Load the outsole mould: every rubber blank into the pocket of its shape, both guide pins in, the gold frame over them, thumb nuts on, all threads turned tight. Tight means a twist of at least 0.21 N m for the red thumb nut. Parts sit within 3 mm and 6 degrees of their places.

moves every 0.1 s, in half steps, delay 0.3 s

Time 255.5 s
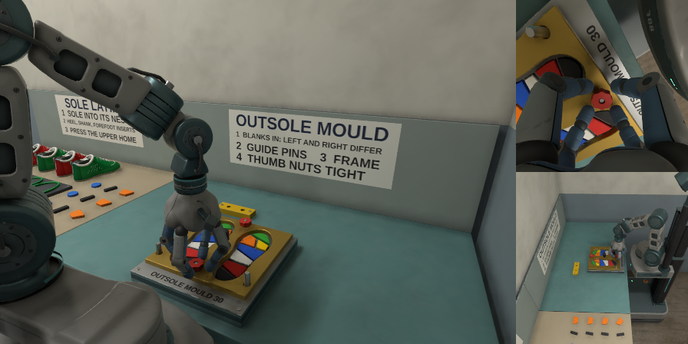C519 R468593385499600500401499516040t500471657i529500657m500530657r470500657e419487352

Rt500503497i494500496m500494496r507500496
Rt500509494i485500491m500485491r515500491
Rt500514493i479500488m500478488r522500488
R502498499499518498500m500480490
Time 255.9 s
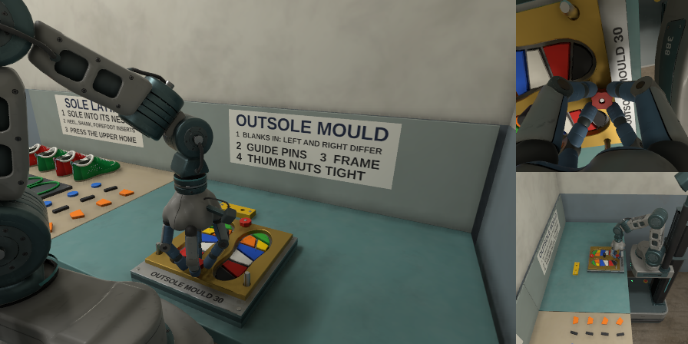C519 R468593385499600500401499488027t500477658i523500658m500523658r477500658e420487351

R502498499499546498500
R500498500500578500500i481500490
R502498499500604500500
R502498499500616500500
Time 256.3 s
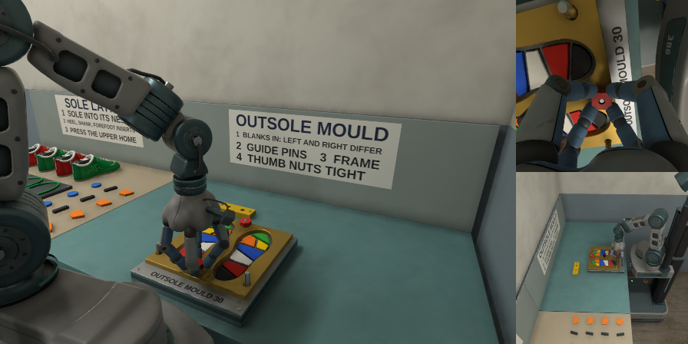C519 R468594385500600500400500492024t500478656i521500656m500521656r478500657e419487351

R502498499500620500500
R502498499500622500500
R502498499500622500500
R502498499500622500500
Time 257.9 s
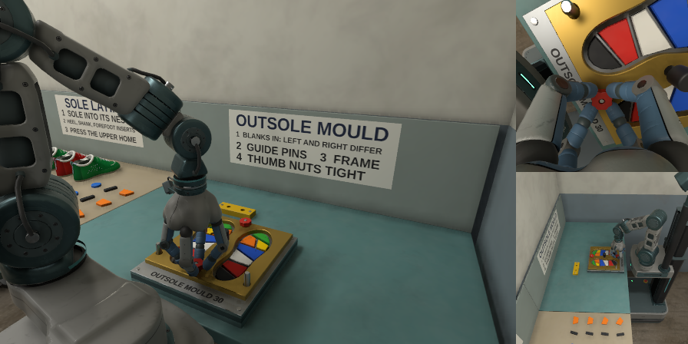C519 R468594385500600500598500482024t500478656i521500656m500521656r478500657e417487356

R499498498502622499500e499500498
R500498500500622500500
R500498500500620500500e500500500
R500498500500612500500
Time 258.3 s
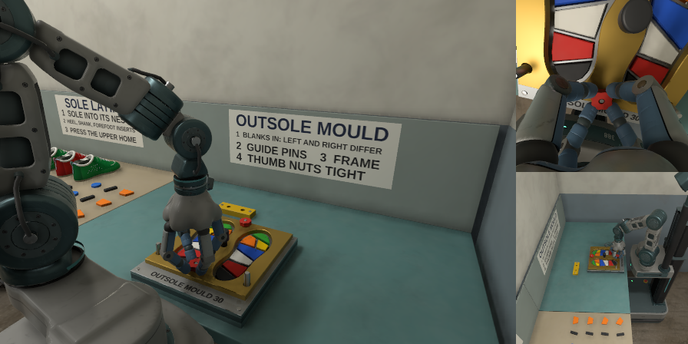C519 R468594385500600500548500412024t500478656i521500656m500521656r478500657e418487356

R500498500500594500500
R500498500500564500500e499500498
R500498500500530500500
hold
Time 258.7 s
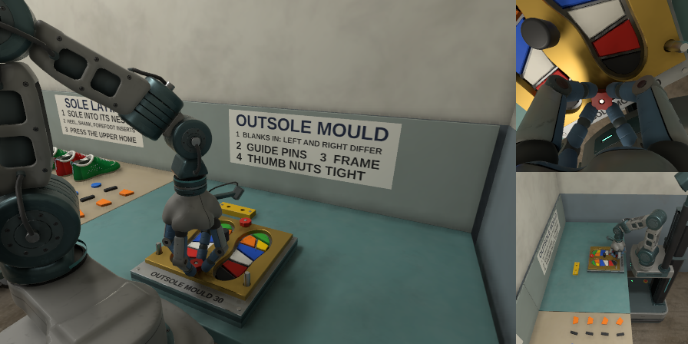C519 R468594385500600500464500407024t500478656i521500656m500521656r478500657e417487356

hold
Rt500509496i485499493m500485493r516499492
Rt500503499i495500498m500495498r505500498
Rt500499500i501500500m500501500r499500500
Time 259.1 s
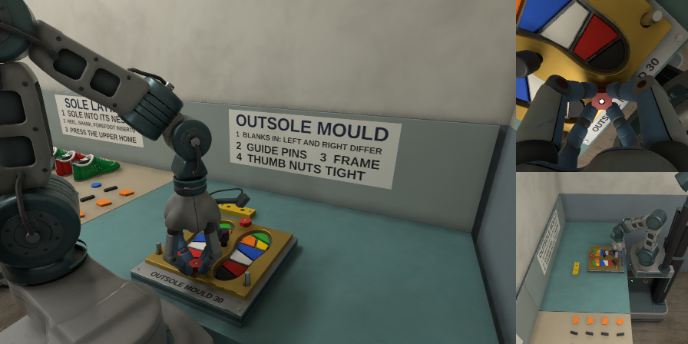C519 R468594385500600500438500422024t500478656i521500656m500521656r478500657e418487356

Rt500497500i503500500m500503500r497500500
Rt500496500i504500500m500504500r496500500
hold
Ri503500500m500503500r497500500
Rt500498500i503500500m500503500r497500500
R500500500500494500500m500503500
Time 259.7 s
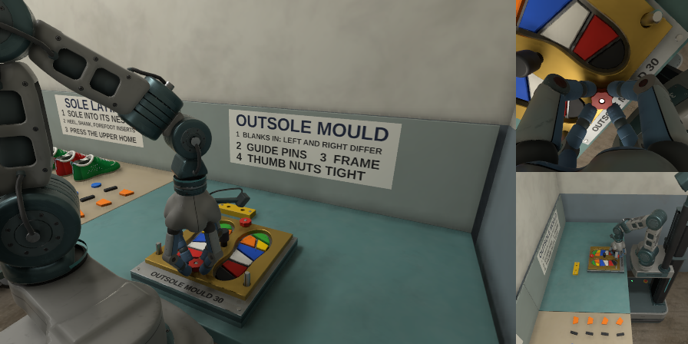C519 R468594385500600500438500421030t500475656i524500657m500524657r475500657e417487356

R500500500500468500500t500498501i502500501
R502500499500438500500
R502498499500410500500t500499501
R500498500500390500500r499500500
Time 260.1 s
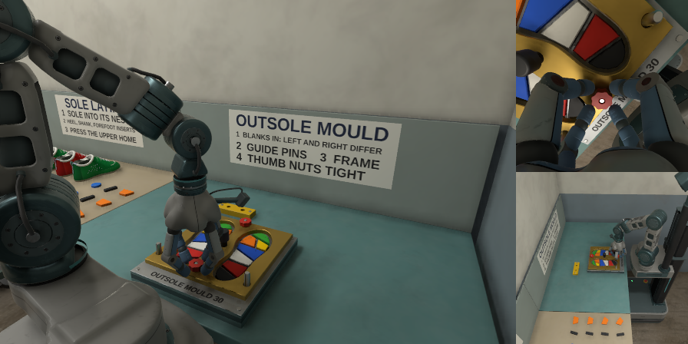C519 R468594385500600500440500420037t500472656i528500657m500528657r472500657e417487356

R499500498500380500500e505502487
R500500500500378500500
R500500500500378500500
R500500500500378500500
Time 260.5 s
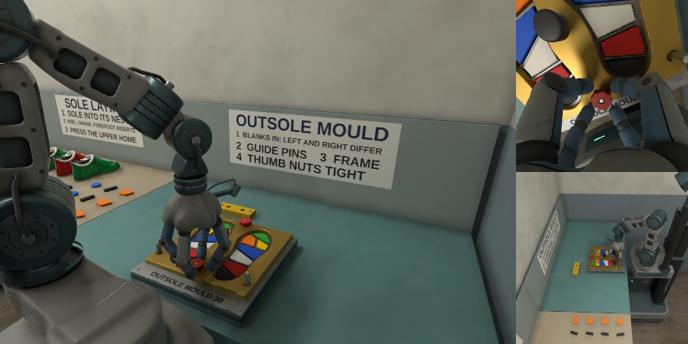C519 R468594385500600500497500400039t500471658i529500658m500529657r471500657e418487355

R500500500500378500500
R500498500500380500500
R500500500501380502500
R500500500501378502500
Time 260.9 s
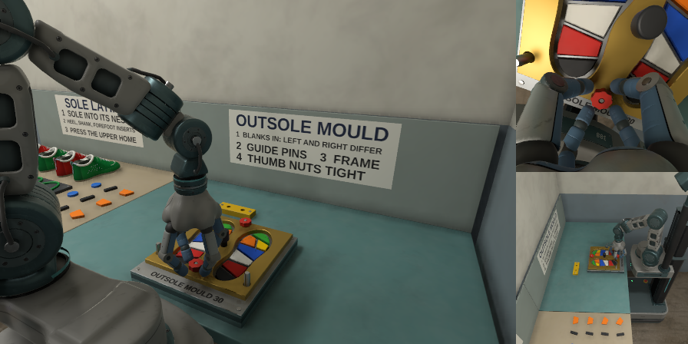C519 R468594385500600500576500435039t500471658i529500658m500529657r470500657e419487353

R500498500500378500500e497498503
R500498500500380500500
R501500502500380500500e497500503
R499500498500378500500
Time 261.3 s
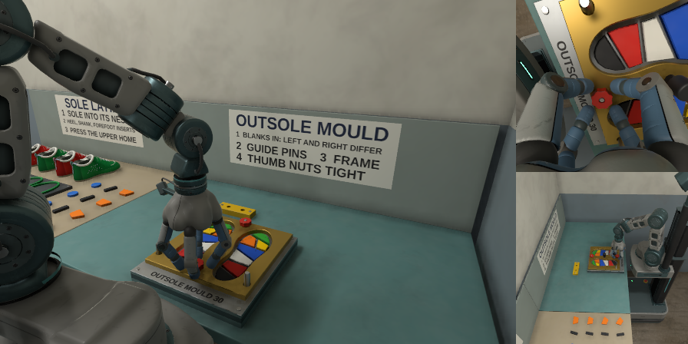C519 R468594385500600500598500519039t500471658i529500658m500529657r470500657e420487351

R500500500500378500500e498500501
R500500500500378500500
R502500499500378500500e499498503
R500498500500378500500
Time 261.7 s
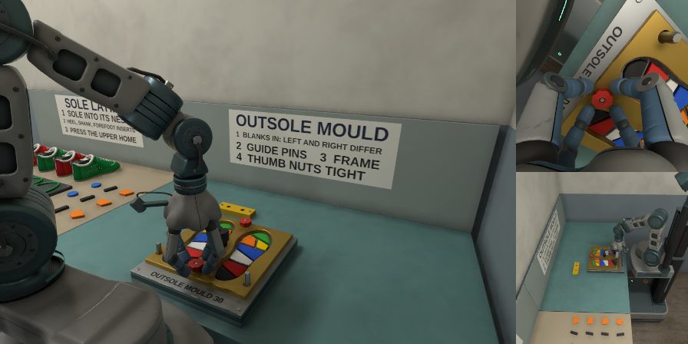C519 R468593385500600500546500589039t500471658i529500658m500529657r470500657e419487352

R501498502500380500500
R500500500500380500500e498500501
R499500498500378500500
R501500502500382500500
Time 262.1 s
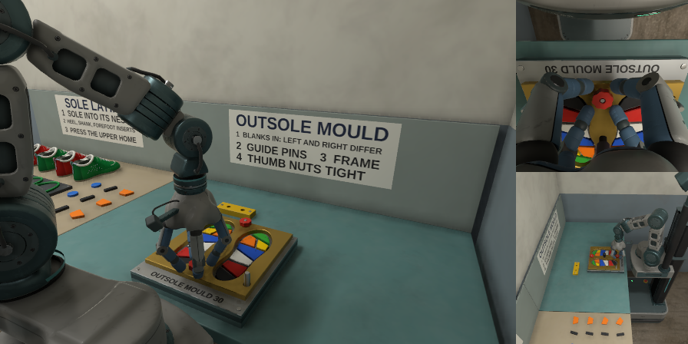C519 R468593385500600500459500591039t500471658i529500658m500529657r470500657e419487352

R499498498500398500500
R500500500502420499500t500506500i493500500m500495501r505500501
R500500500502454499500t500512500i488500500m500489501r511500501
R502500499500484500500t500508500i492500500m500489500r511500500
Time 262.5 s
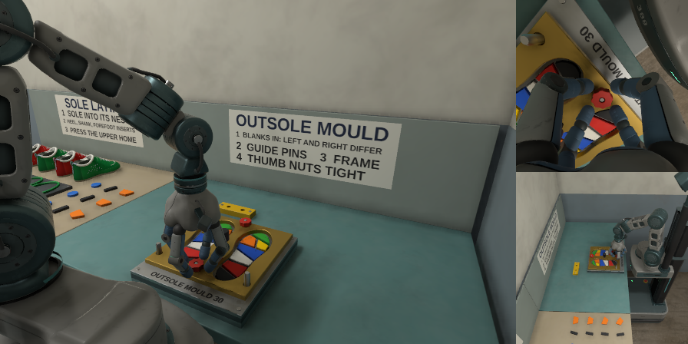C519 R468593386499600500403500526039t500471658i529500658m500529657r470500657e419487352

Rt500504498i494500497m500494497r506500497
Rt500508495i487500493m500489493r511500493
Rt500511494i483500491m500485491r515500491
R500498500500506500500t500509495i485500492m500486493r513500493
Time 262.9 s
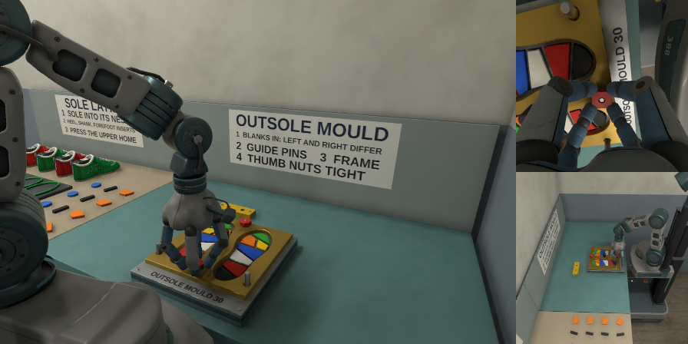C519 R468593385500600500401500488026t500478659i522500659m500523659r477500659e420488350

R500498500500530500500i486500493
R500498500500562500500
R500498500499592498500
R500498500500612500500t500510496i484500492m500485493r515500493
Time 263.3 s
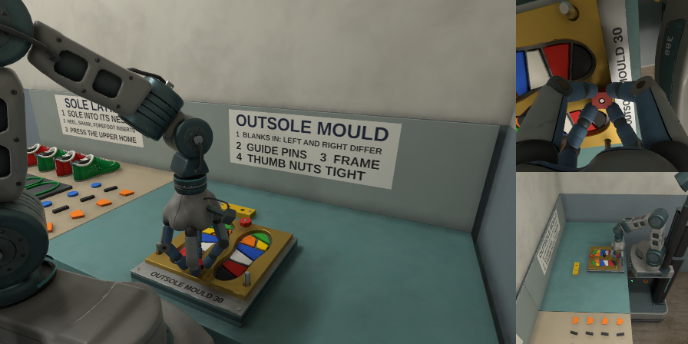C519 R468593385500600500401500489024t500479657i521500657m500522657r478500657e420488351

R500498500500620500500t500511495i482500491m500483491r517500492
R500498500500620500500t500513494i480500489m500481490r519500490
R500498500500622500500
R502498499500622500500
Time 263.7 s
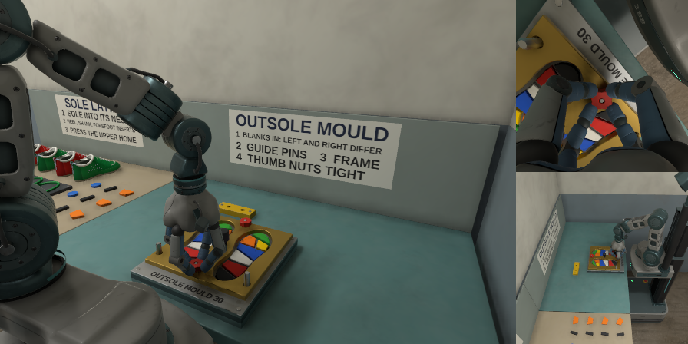C519 R468594385500600500413500549024t500479656i521500657m500522657r478500656e419487353

R502498499500622500500
R502498499500622500500e501500502
R502498499500622500500
R502498499500622500500e502500499
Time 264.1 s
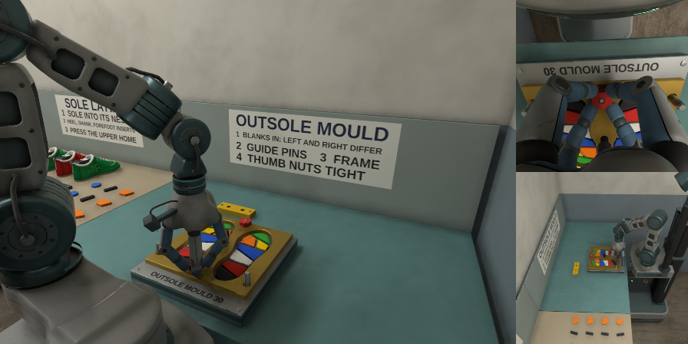C519 R468594385500600500484500599024t500479656i521500657m500522657r478500656e417487355

R502498499500622500500
R502498499500620500500e502500499
R502498499500622500500
R501498497500622500500e501500497
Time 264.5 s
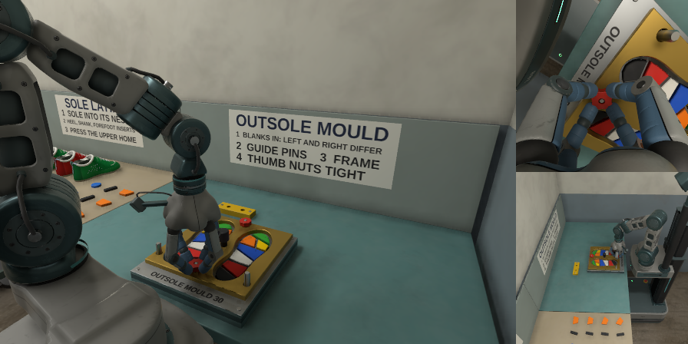C519 R468594386500600500567500574024t500479656i521500657m500522656r478500656e417487356

R501498497500622500500
R501498497500622500500e501500497
R501498497500622500500
R501498497500622500500e500500496
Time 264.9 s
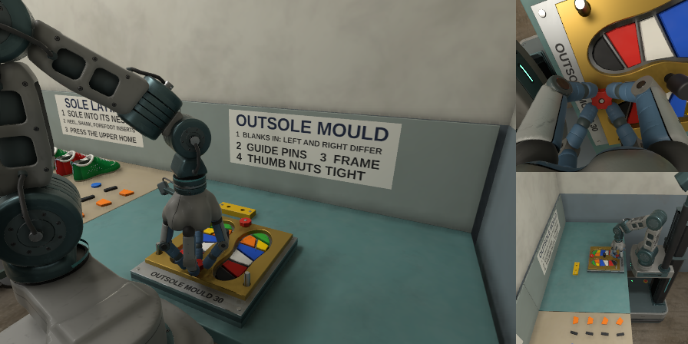C519 R468594386500600500600500494024t500479656i521500657m500522656r478500656e417487356

R499498498500622500500
R499498498500622500500e500500496
R499498498500622500500
R499498498500618500500
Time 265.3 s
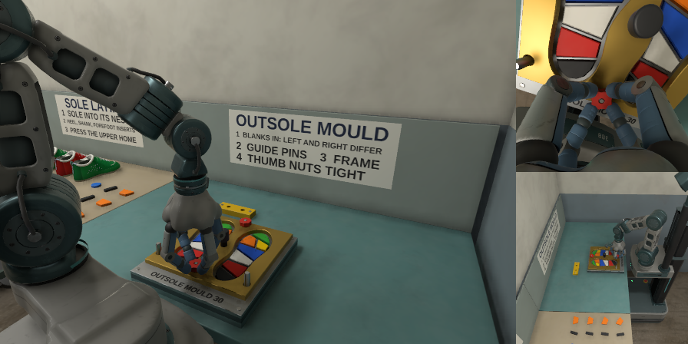C519 R468594386500600500557500418024t500479656i521500657m500522656r478500656e417487356

R500498500498602501500
R499498498500580500500e500500500
R499498498500546500500
R500498500500516500500
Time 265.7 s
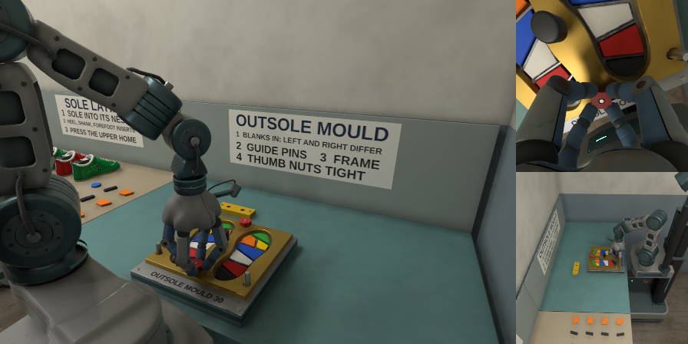C519 R468594385500600500472500404024t500479656i521500657m500522656r478500656e417487356

R500498500
R500498500500500500500t500510495i483499491m500484492r515499493
Rt500508496i486499493m500487494r512499494
Rt500506497i489499495m500490495r509499496
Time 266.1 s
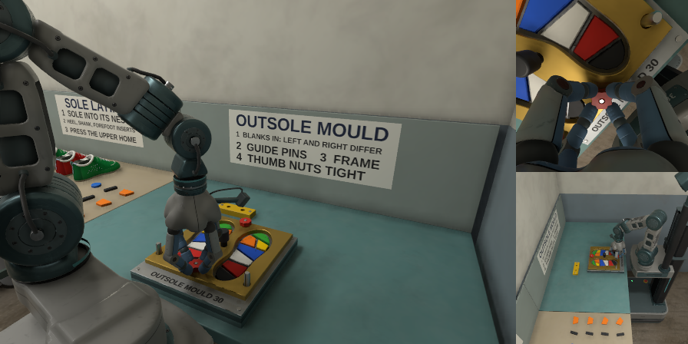C519 R468594385500600500438500421024t500479656i521500657m500522656r478500656e417487357

Rt500502499i496500498m500497498r503500498
Rt500499500i501500500m500501500r499500500
Rt500497500i503500500m500503500r497500500
Rt500496500i504500500m500504500r496500500
hold
Rt500497500i504500500m500503500
Rt500497500m500502500r498500500
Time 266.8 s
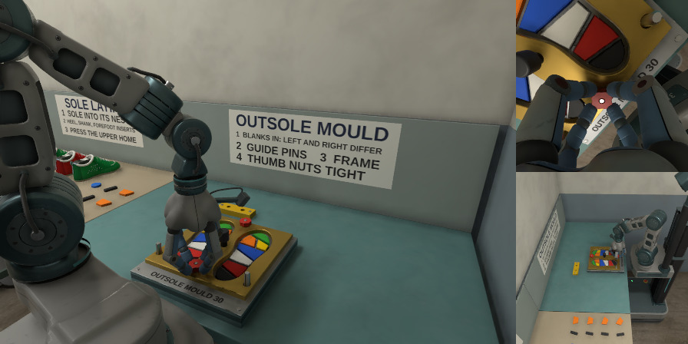C519 R468594385500600500438500421029t500476657i523500657m500524657r476500657e417487357

R499500498500494500500t500498501i503500501m500502501r498500501
R499500498500468500500t500498501
R500500500500438500500
R501500502500410500500i501500500m500501500
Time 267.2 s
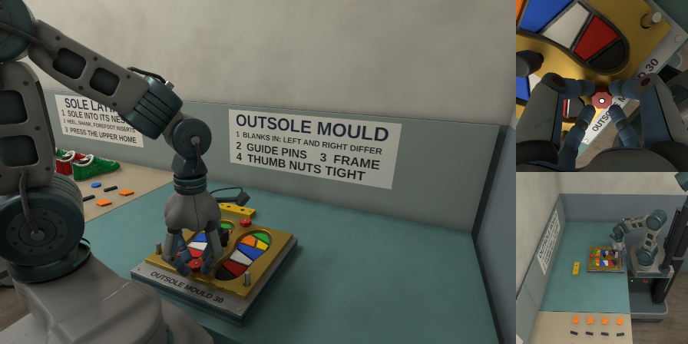C519 R468594385500600500438500421036t500472657i527500657m500527657r473500657e417487357

R500500500500390500500
R500498500500380500500e507502486
R500498500500378500500
R499500498501378502500
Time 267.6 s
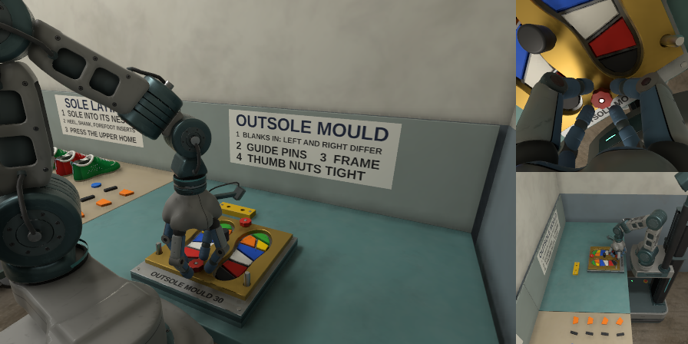C519 R468594385500600500475500403039t500471658i529500658m500529658r471500657e417487356

R502500499500378500500
R500500500500380500500
R500500500500380500500
R501500502500378500500
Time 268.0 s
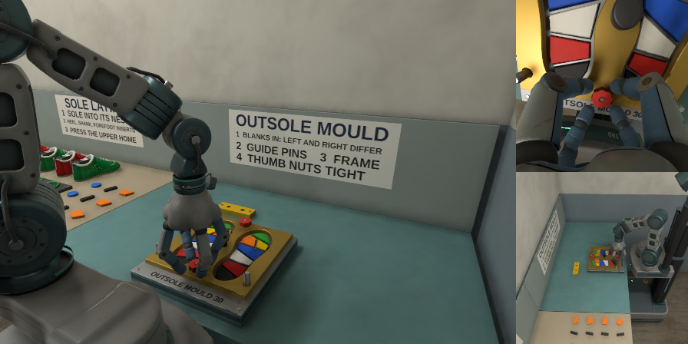C519 R468593385500600500560500420040t500471658i529500658m500529657r471500658e418487354

R500500500500378500500
R500500500500378500500e498500501
R500500500500380500500
R501500502500380500500
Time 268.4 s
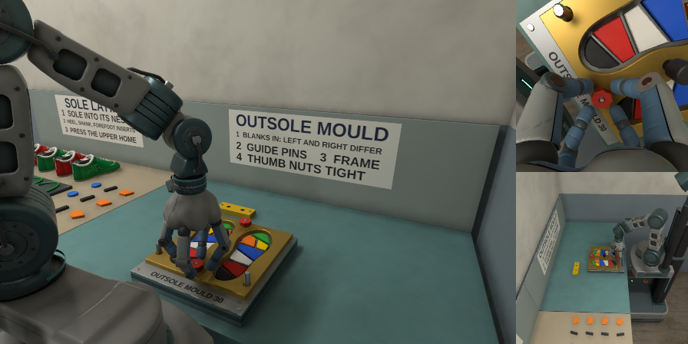C519 R468594385500600500600500497040t500471658i529500658m500529657r471500658e419487352

R501498497500378500500e501500502
R499500498500378500500
R499502503498378501500e500500504
R500500500500378500500
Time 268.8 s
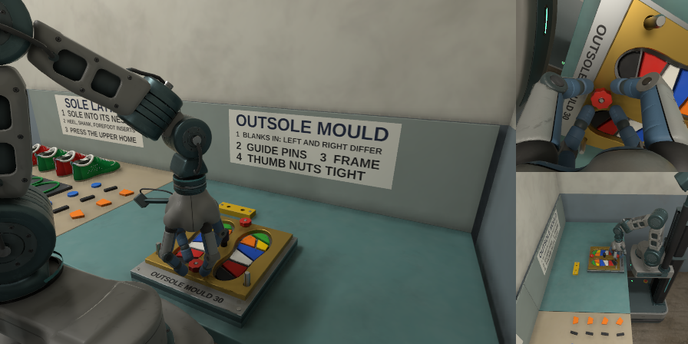C519 R468594386500600500565500576040t500471658i529500658m500529657r471500658e419487351

R502498499500380500500e499500503
R500498500500380500500
R500500500500378500500
R500500500500378500500e500500500
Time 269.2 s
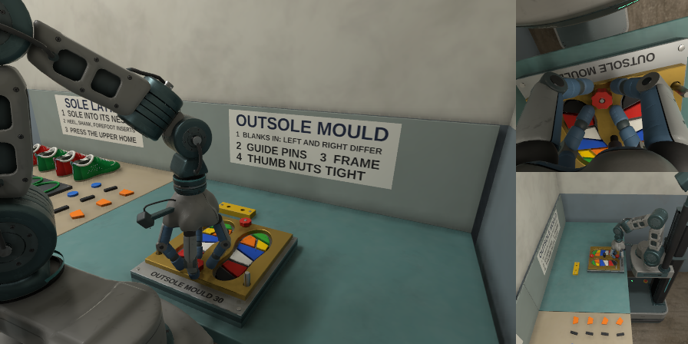C519 R468594385500600500480500598040t500471658i529500658m500529657r471500658e419487352

R500500500500382500500
R501502502500398500500
R501500497500420500500t500506500i494500500m500494500r506500500
R499500498500454500500i495500500m500496500r504500500
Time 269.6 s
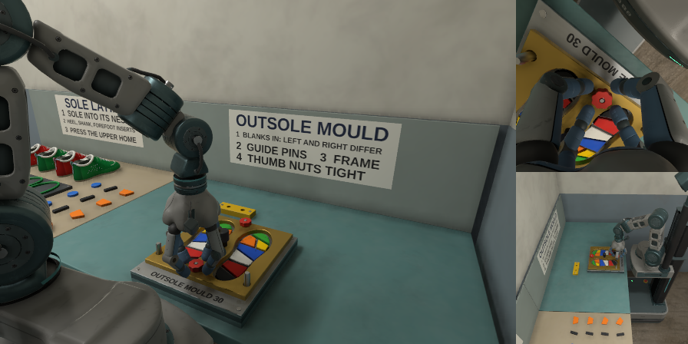C519 R468593385500600500411500546040t500471658i529500658m500529657r471500658e419487352

Rt500505498i492500497m500492497r508500497
Rt500504500i495500500m500496500r505500500
Rt500500501i496500500m500496500
Rt500500499i499500500m500501500r501500500
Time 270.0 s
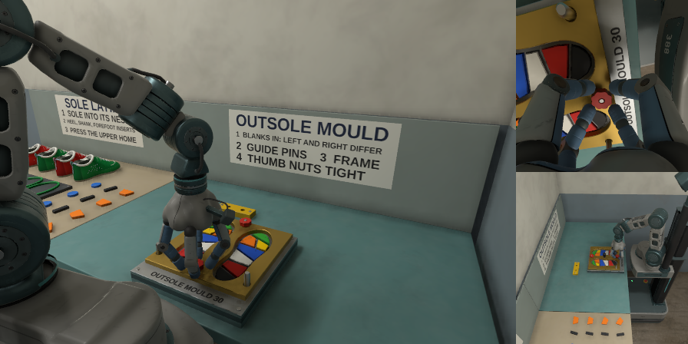C519 R468594385499600500401499489032t500475658i526500658m500526657r474500658e420488351

Rt500506496i491500495m500492496r509500495
Rt500512494i483500491m500484491r518500490
R500500500500504500500t500513494i480500489m500480490r521500489
R500498500500530500500
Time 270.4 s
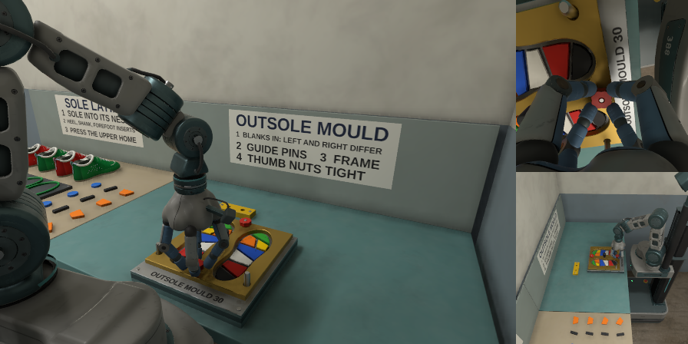C519 R468593385500600500401499488028t500476658i523500658m500523657r477500658e420487351

R500498500500562500500m500482491
R502498499500592500500
R502498499500610500500
R502498499499620498500
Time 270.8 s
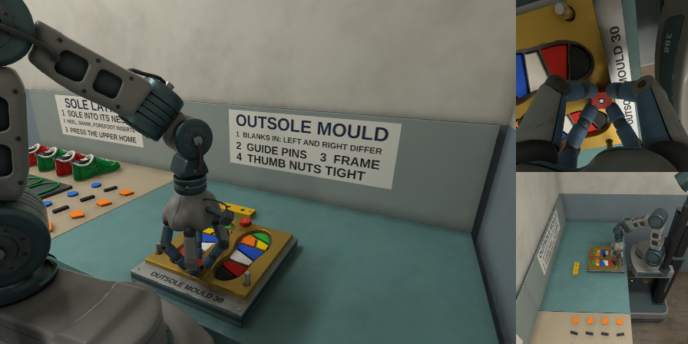C519 R468594385499600500400499497024t500478656i521500656m500521656r478500656e420487351

R502498499499622498500
R502498499500622500500
R502498499500622500500
R502498499500622500500
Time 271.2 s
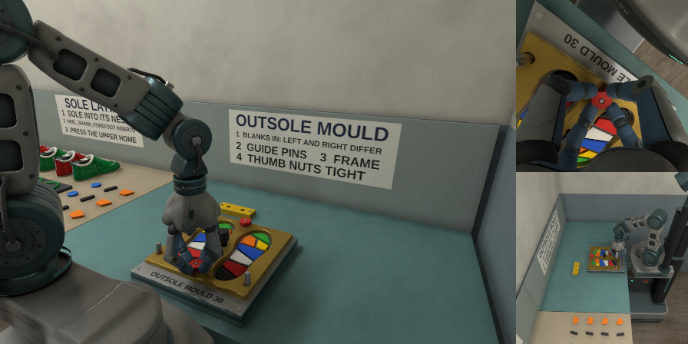C519 R468594385500600500426500567024t500478656i521500656m500521656r478500656e418487354

R502498499500622500500e502500499
R502498499500622500500
R501498497500622500500e502500499
R502498499500622500500
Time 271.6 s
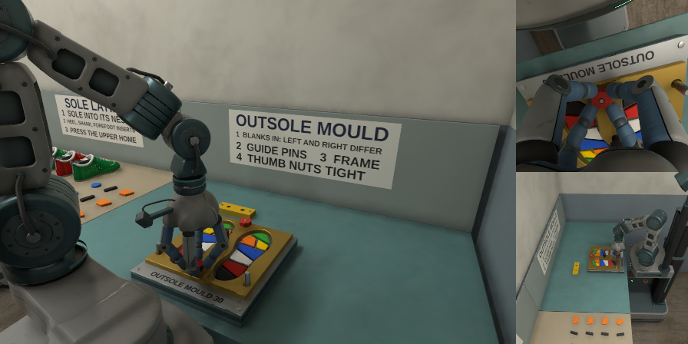C519 R468594386500600500506500600024t500478656i521500656m500521656r478500656e417487356

R501498497500622500500e501500497
R501498497500622500500
R501498497500622500500e501500497
R499498498500622500500
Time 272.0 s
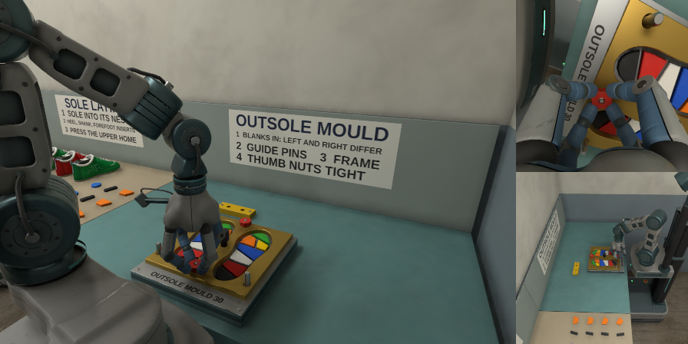C519 R468594386500600500582500557024t500478656i521500656m500521656r478500656e417487356

R499498498500622500500e499500498
R500498500500622500500
R499498498500622500500e499500498
R499498498500622500500
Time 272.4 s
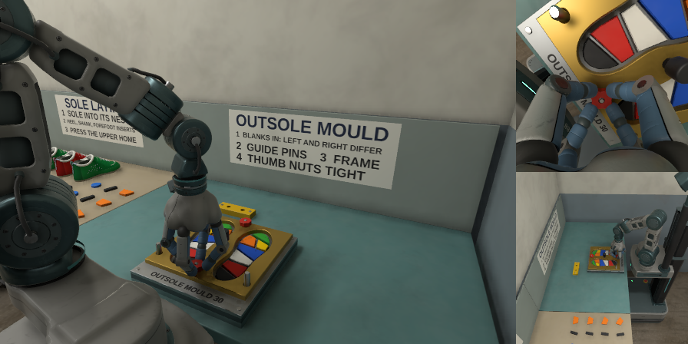C519 R468594386500600500596500472024t500478656i521500656m500521656r478500656e417487356

R499498498500620500500e499500498
R500498500500622500500
R500498500500618500500e501500497
R500498500500602500500
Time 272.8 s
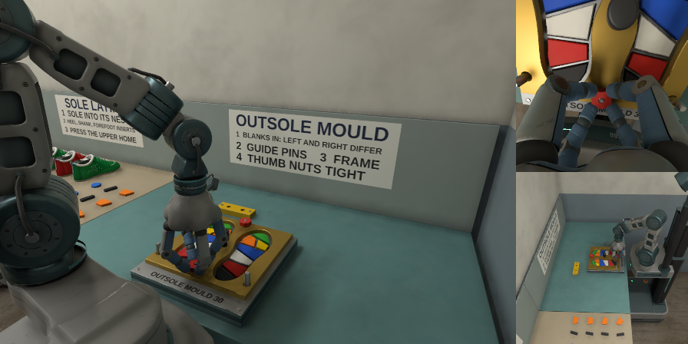C519 R468594385500600500537500407024t500478656i521500656m500521656r478500656e417487356

R500498500500580500500
R500498500500548500500
hold
Rt500508497i484500492m500485493r517500491
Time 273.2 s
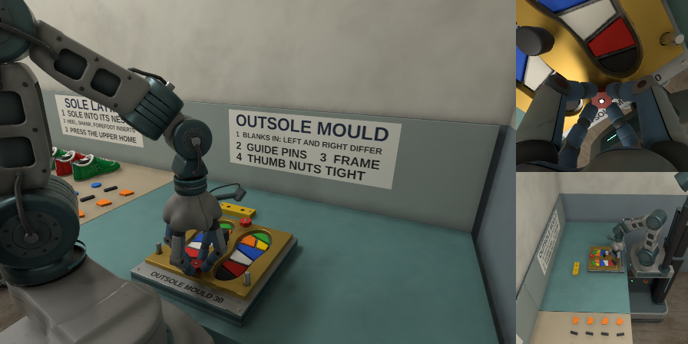C519 R468594385500600500456500410024t500478656i521500656m500521656r478500656e417487356

hold
Rt500506498i487500494m500489495r514500493
hold
Rt500503499i493500497m500494498r507500497
Rt500500499i499500500m500499500r501500500
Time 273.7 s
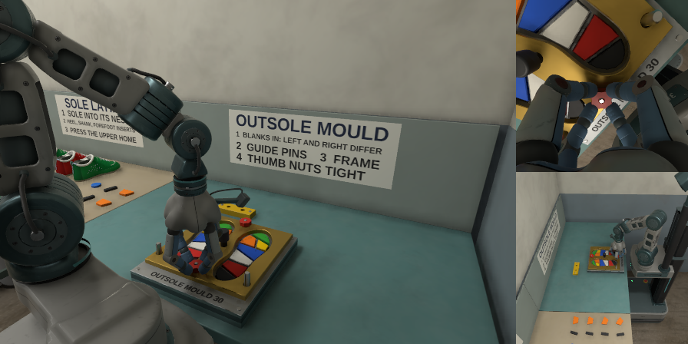C519 R468594385500600500438500421025t500478656i521500656m500521656r478500656e417487357

Rt500498500i502500500m500502500r498500500
Rt500496500i504500500m500504500r496500500
hold
Ri503500500
Rt500498500i503500500m500503500r497500500
Rt500498501i503500501m500503501
R500500500500484500500
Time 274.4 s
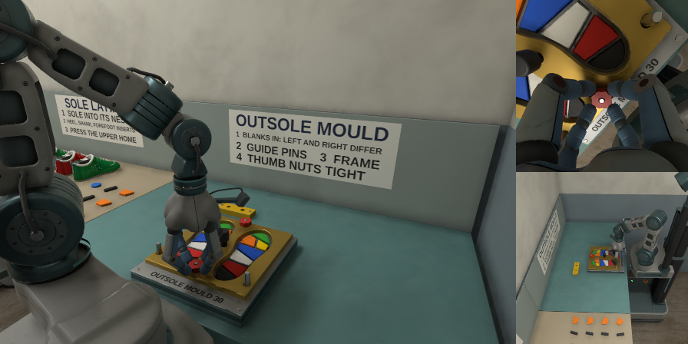C519 R468594385500600500439500421032t500474657i525500657m500525656r474500657e417487356

R500500500500454500500m500502501
R500500500500422500500t500499500i501500500
R500500500500398500500i501500500r499500500
R500500500500384500500e508500488
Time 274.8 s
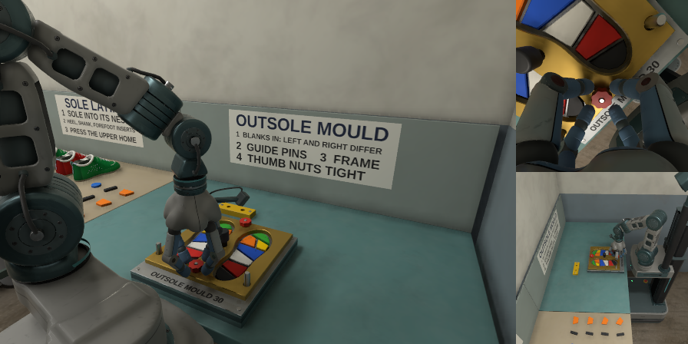C519 R468594385500600500446500416038t500471657i528500657m500528657r471500657e417487356

R500500500500380500500
R499500498500378500500
R502500499500378500500
R502500499500378500500e507504486
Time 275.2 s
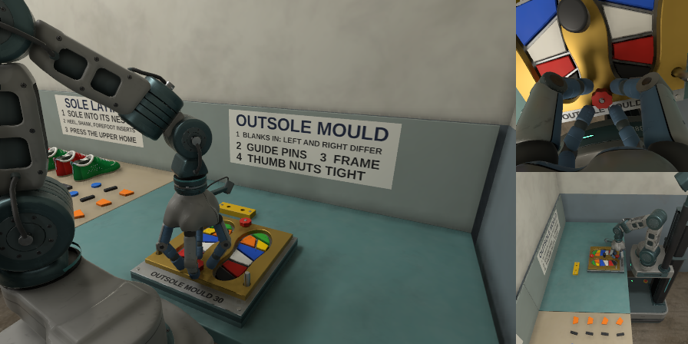C519 R468594386500600500519500402039t500471657i529500658m500529657r471500657e418487355

R500500500500380500500
R500500500500380500500
R501500502500378500500e497498503
R500500500501378502500
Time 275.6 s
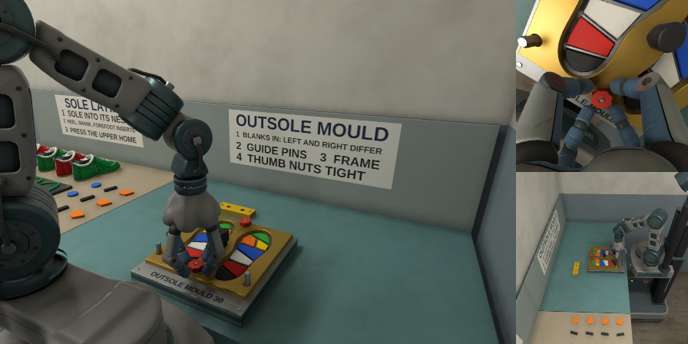C519 R468594385500600500589500454039t500471657i529500658m500529657r471500657e419487353

R500500500501378502500
R499500498500378500500e499500498
R500500500500380500500
R501500502500380500500e499500503
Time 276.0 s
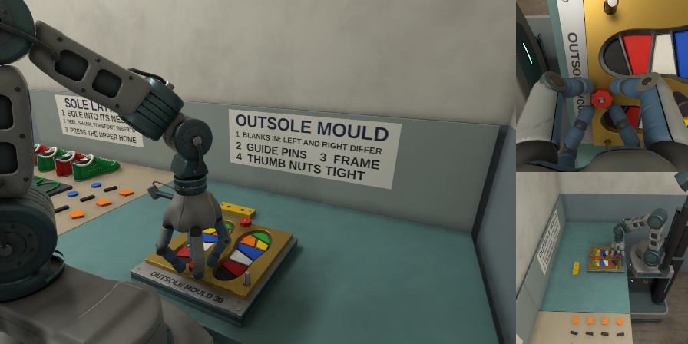C519 R468594386500600500591500541039t500471657i529500658m500529657r471500657e419487352

R500498500500378500500
R500500500500378500500
R500500500500378500500e497498503
R500500500500380500500
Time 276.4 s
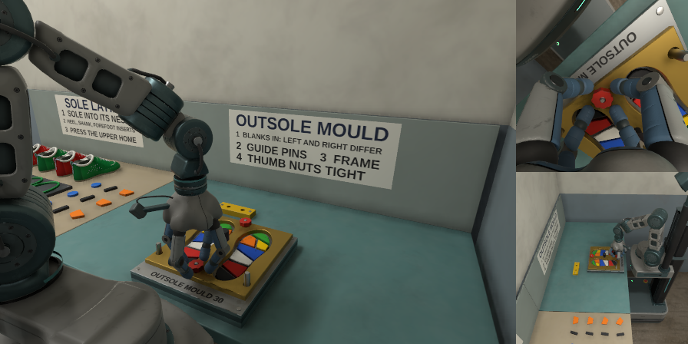C519 R468594385500600500525500597039t500471657i529500658m500529657r471500657e419487352

R501500502500380500500e497498503
R501500497500378500500
R500500500500378500500e498500501
R500500500500388500500
